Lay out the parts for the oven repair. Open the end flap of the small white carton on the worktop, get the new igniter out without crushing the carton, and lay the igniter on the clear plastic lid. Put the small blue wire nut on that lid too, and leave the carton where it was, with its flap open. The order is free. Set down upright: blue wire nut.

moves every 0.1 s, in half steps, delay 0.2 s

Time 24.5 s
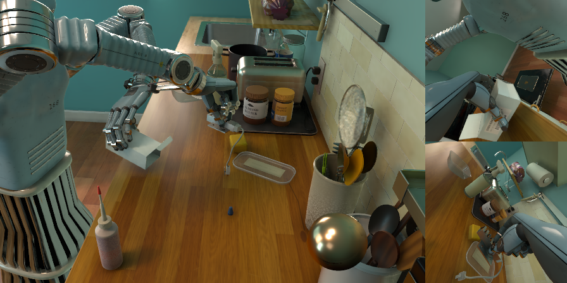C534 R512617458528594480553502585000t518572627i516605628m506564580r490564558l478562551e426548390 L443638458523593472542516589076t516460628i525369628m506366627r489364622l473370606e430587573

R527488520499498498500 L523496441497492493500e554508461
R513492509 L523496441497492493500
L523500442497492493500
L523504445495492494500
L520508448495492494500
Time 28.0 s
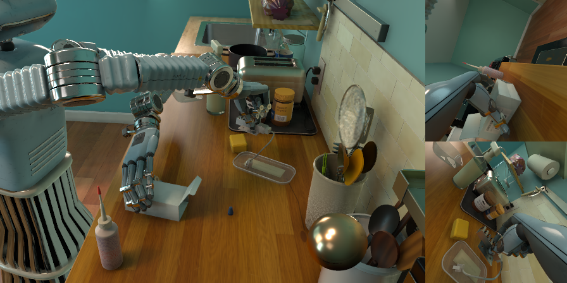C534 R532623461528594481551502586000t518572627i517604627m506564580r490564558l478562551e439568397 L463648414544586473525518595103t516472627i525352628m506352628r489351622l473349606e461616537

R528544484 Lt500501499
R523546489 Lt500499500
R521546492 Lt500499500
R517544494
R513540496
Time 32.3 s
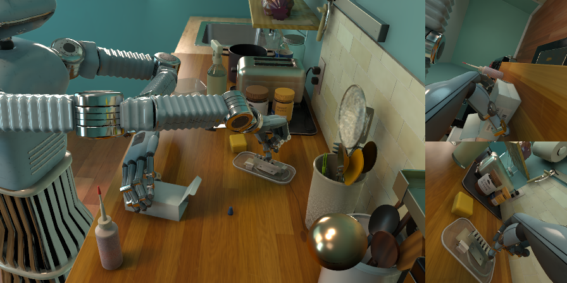C534 R543640453527594481553502585009t517565627i516612627m507569581r491563571l479560562e444587402 L463648415544586473525518595102t516470627i525352628m506352628r489351622l472348606e461616537

R451496419514526511500 L492466502
R446502415515528513500 L494456507502498499500
R446502415513528514500e453450438 L498448514502496499500
R446502415513528514500e451450448 L506448531500492500500
R447502417513528514500e451458453 L516454548500486500500
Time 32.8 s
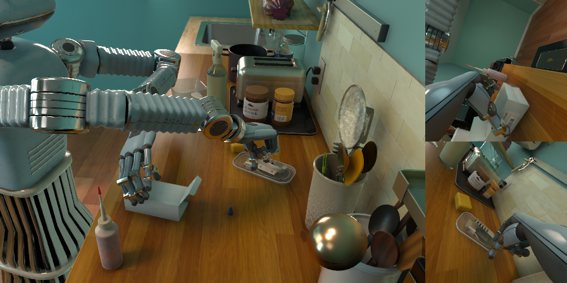C534 R531637434516598487571498571009t517565627i516612627m507569581r491563571l479560562e434572381 L462641415544586473525517595102t516470627i525352628m506352628r489351622l472348606e462611537

R451502421513526514500t500501500e453468456 L527462565500480500500
R458502431512522512500 L537468578500476500500
R467500449508516507500 L541472587500474500500
R478502468503510505500 L543474590500474500500
R490498483502506504500 L545472589500474500500
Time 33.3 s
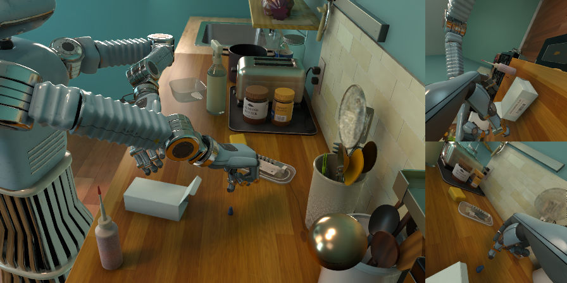C534 R517638412503600498586499550009t517565627i516612627m507569581r491563571l479560562e421562367 L468629430548586480510517598102t516470627i525352628m506352628r489351622l472348606e455601551

L544472588502474499500
L544472588502474499500
R500500500 L544472588500472500500
L544472588500472500500
L544472588503474501500
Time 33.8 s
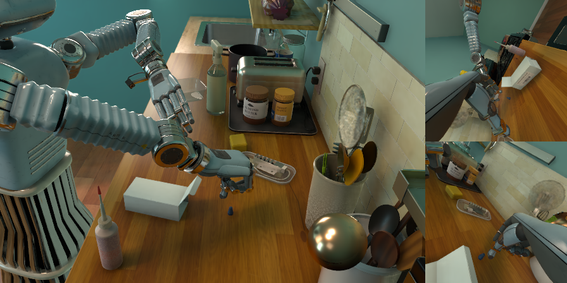C534 R514638407500600501589500545009t517565627i516612627m507569581r491563571l479560562e418560365 L480622455551585492486518597102t516470627i525352628m506352628r489351622l472348606e436586569

L541474582502476499500
L536478571500478500500
L528482553500482500500
L519488535502488499500
L509494518502494499500
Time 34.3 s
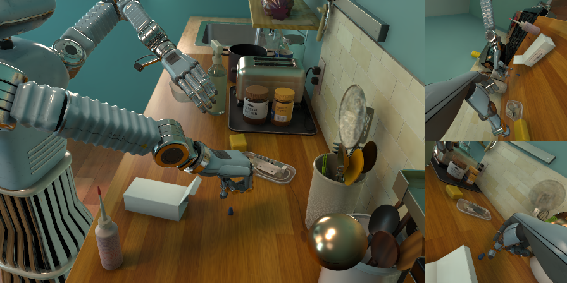C534 R514638407500600500589500546009t517565627i516612627m507569581r491563571l479560562e418560365 L492614479552586504463518591102t516470627i525352628m506352628r489351622l472348606e416569574

hold
L499498503
hold
Rt500499500i500499500
R500502500t500503499i500497500 L499500498
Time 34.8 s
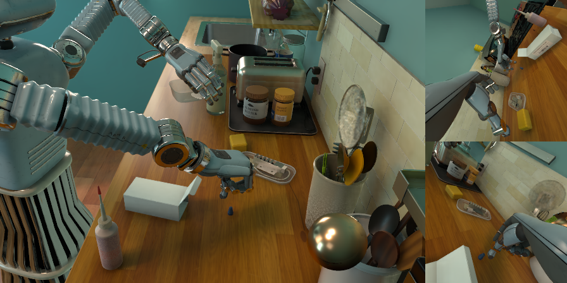C534 R514638407500600500589500546009t517565627i516612627m507569581r491563571l479560562e418560365 L494613484552585507458518589102t516470627i525352628m506352628r489351622l472348606e413567574

R500506500
R500514500
R497524499t499500500i500498500
R497530499t499501500i500497499m500499497r500500497l501500498
R500532500i500499500m499500500r499500500l501500500
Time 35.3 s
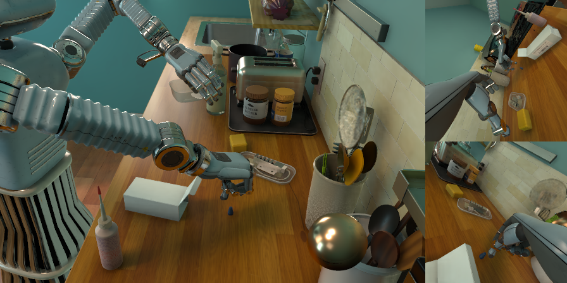C534 R514640407500600500589500546006t518567626i516609628m507569581r491563571l479560562e419561365 L494613484552585508458518589102t516470627i525352628m506352628r489351622l472348606e413567574

R500532500t500502500i500498500m500500498r500500498l501500498
R500530500t499499501i500501500m500500501r500500502l501500501
R499524498t499499502l501500501
R500516500t499500501
R498508501t500502500
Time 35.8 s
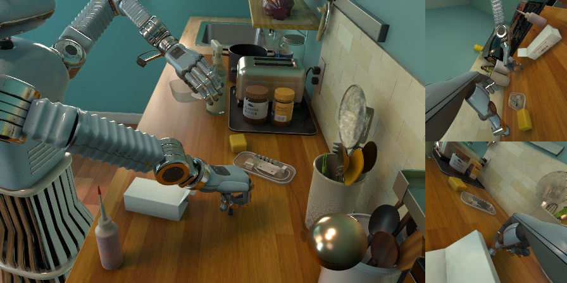C534 R514649407500600500589500546005t517567627i517608627m506569581r491563571l479560562e421565365 L494613484552585508458517589102t516470627i525352628m506352628r489351622l472348606e413567574

hold
hold
Rt499500500
R500500500i500499500
Rt499505499i500495500
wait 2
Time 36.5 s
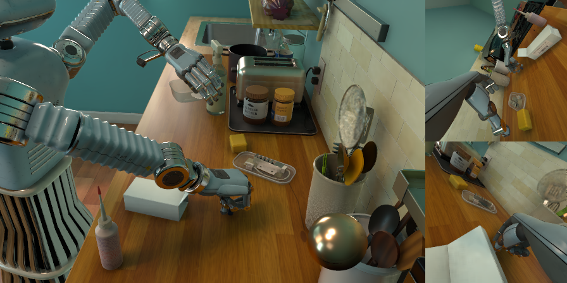C534 R514651407500600500589500546003t518570628i517609627m506569582r491563572l480560562e422567365 L494613484552585508458517589102t516470627i525352628m506352628r489351622l472348606e413567574

Ri500496500
Ri500496500
Rt499503500i500496500
Rt499505499i500496500
Ri500495500
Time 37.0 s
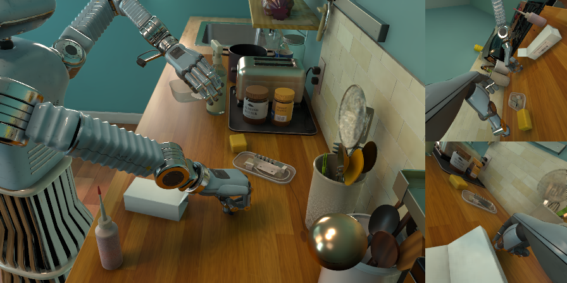C534 R514651407500600500589500546000t518576627i517605627m506568581r491563572l480560562e422567365 L494613484552585508458517589102t516470627i525352628m506352628r489351622l472348606e413567574

Rt498498500
Rt498496500i500495500
Rm501501500
Rt498501500i501495500
Rt498504500i500499500
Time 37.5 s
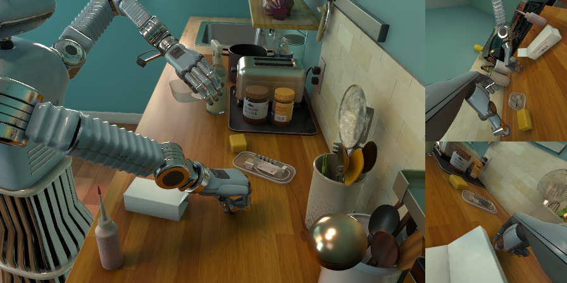C534 R514651407500600500589500546000t518577626i517602628m506567581r491563572l480560562e422567365 L494613484552585508458517589102t516470627i525352628m506352628r489351622l472348606e413567574

hold
Rt498500499i500497499r500500499
Rt498500499i500495499m500498497r500500497l500500497
Rm500499496r500499496l501500497
Rt498502499i500495499m500499496r500500496l501500496
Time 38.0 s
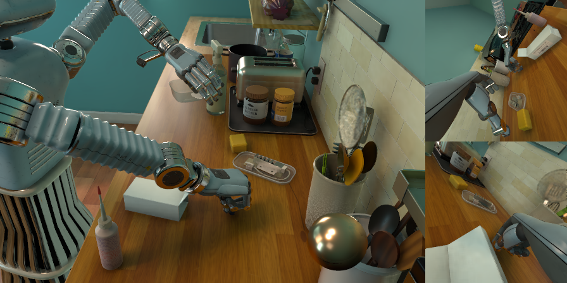C534 R514651407500600500589500546000t518578627i517601628m507570581r491563571l480560562e422567365 L494613484552585508458517589102t516470627i525352628m506352628r489351622l472348606e413567574

Ri500496499m501499496r499500497
Rr499501497l500501497
Rm501499496
R500498500r500501498
R500494500
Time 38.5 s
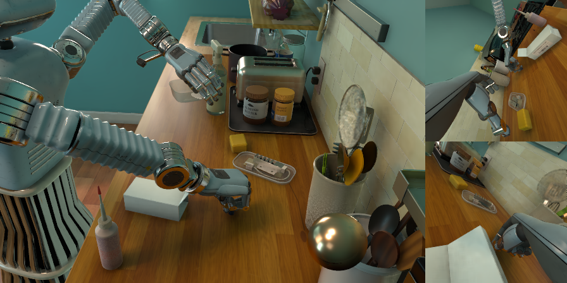C534 R514651407500600500589500546000t519577626i517600627m507569580r491562566l479561557e422567365 L494613484552585508458517589102t516470627i525352628m506352628r489351622l472348606e413567574

R500484500
R500474500
R501466506498498501500
R501460517498496501500
R506464537500494500500e507482519
